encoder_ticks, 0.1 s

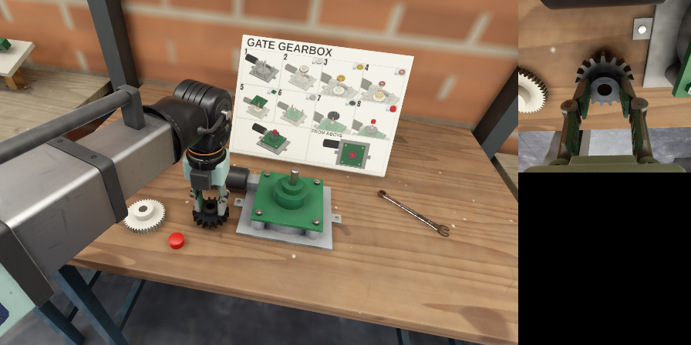R joints -13 87 74 74 0 -87 -18, 642 137 50, 0 0 -100, 51 -86 0, 36. Torso joints 682. Base. Camera 384 -172 512, 59 44 -68, 64 -76 6
1898,3035,74,74,2045,1061,1847,36,682,0,0,2048

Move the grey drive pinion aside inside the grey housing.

1898,3019,74,74,2046,1077,1848,0,682,0,0,2048
